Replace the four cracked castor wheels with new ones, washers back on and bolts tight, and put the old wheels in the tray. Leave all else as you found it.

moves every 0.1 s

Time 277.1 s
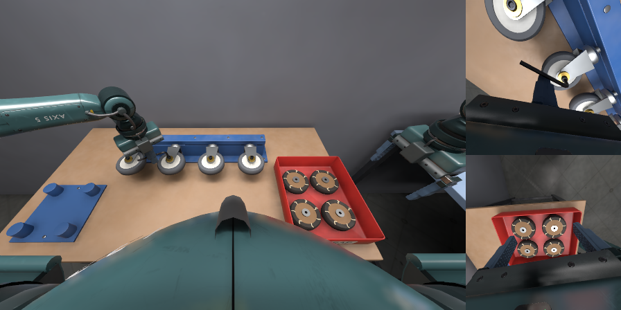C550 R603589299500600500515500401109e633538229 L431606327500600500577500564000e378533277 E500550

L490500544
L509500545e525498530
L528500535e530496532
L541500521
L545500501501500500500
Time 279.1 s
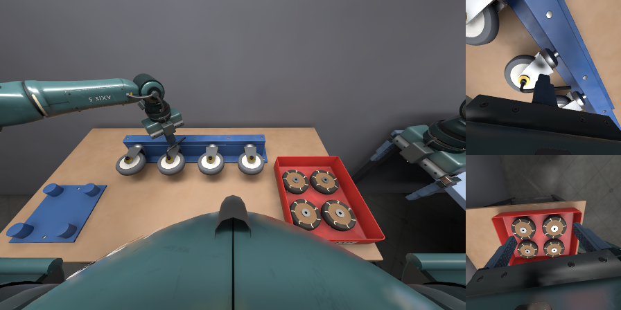C550 R603589299500600500515500401109e632538229 L446606343500600499577500564000e392534292 E500550

L530500467
L514500457500499500500
L492501456
L475501461
L461500474
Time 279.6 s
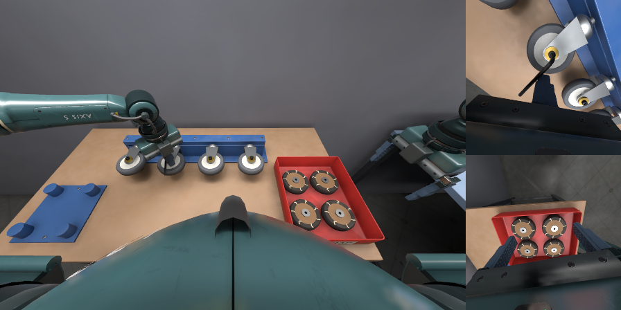C550 R603590299500600500515500401109e633538229 L445606322500600500577500564000e385532285 E500550

L454500488
L454500505
L459500520
L470500531e500498500
L481500536e509497513
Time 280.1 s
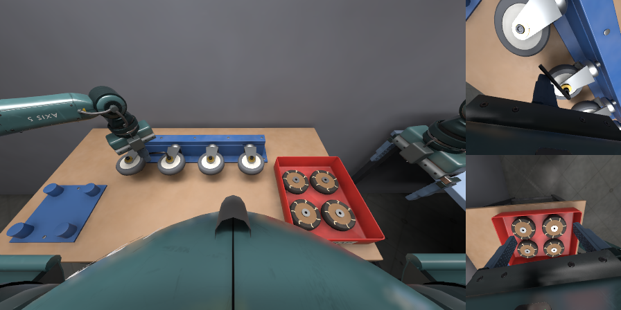C550 R603589299500600500515500401109e633537229 L424606330501600499577500564000e376533274 E500550

L494500535e512498517
L502500530e515500520
L506500526e514499517
L508500524
L508500521
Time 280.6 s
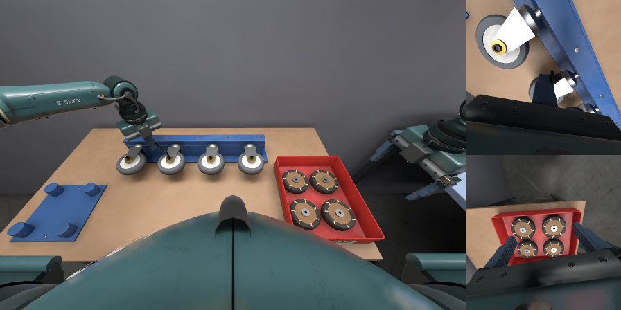C550 R603589299500600501515501401109e632538230 L426607342500600497577502564000e383533284 E500550

L508500518
L506499513
hold
hold
L495497496
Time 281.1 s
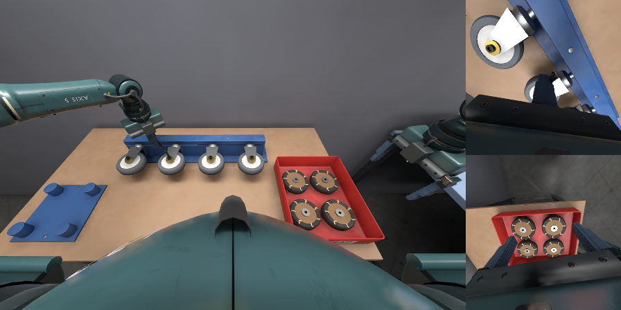C550 R603589299500600500515501401109e633538230 L427606344500600498577502564000e386533287 E500550

L491492483
L503482475
L520474477500499499522
L533481486497494497500
L537493494495489496500
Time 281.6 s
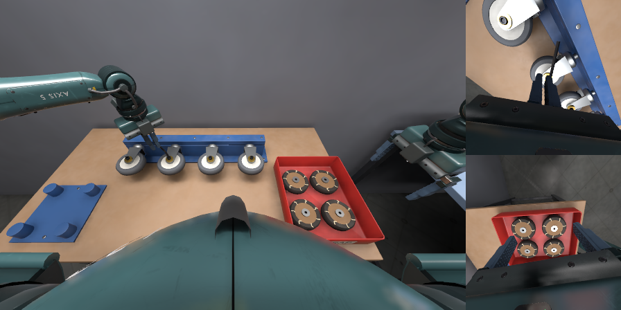C550 R603589299500600500515500401109e632538229 L435598334503600497573500569011e381530281 E500550

L525499498496491497500
L509500499498497498500
hold
hold
hold
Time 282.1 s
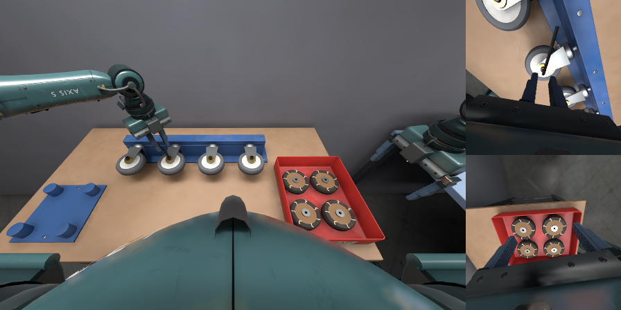C550 R603589299500600500515500401109e633538229 L439597334505600495569500572022e384530284 E500550

hold
hold
hold
hold
hold
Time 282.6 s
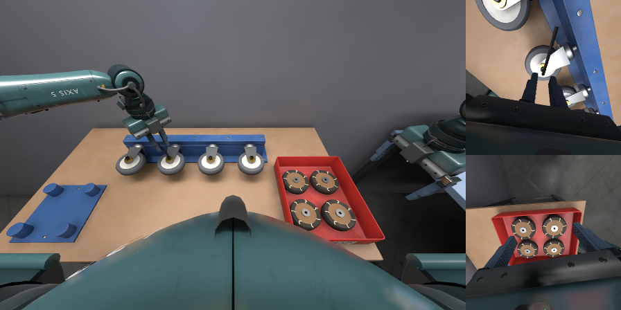C550 R603589299500600500515500401109e633538229 L439597334505600495569500572022e384530284 E500550

hold
hold
L500508500502500502500
L500517500503500503500
L500521500e502504503
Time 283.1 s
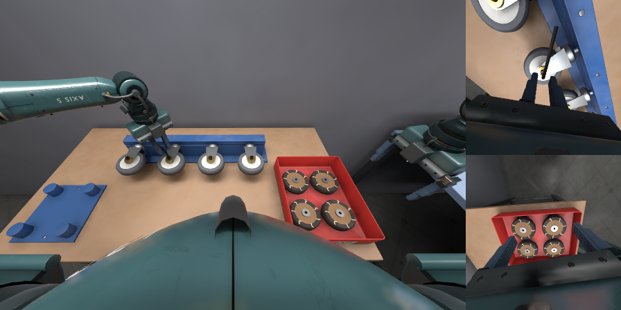C550 R603589299500600500515500401109e633538229 L439602334503600497569500572022e384531285 E500550

L500519500e503502503
Re500500500 L500512500e502503501
L500505500
hold
hold
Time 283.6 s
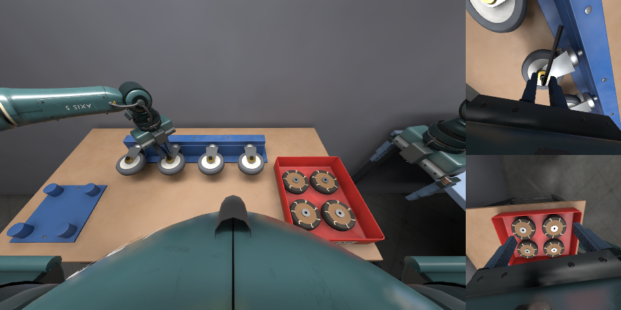C550 R603590299500600500515500401109e633537229 L439607334503600497569500572022e385532285 E500550

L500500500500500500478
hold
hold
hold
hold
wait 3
